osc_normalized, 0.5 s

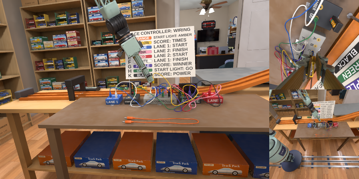R 697 579 135, 45 12 -88, -25 97 0, 11. Base. Camera 758 -313 303, -16 95 -25, 99 15 -7

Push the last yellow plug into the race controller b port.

[0.002, 0.005, -0.033, 0.000, 0.000, 0.000, 0.99, 0.000, 0.000, 0.000]
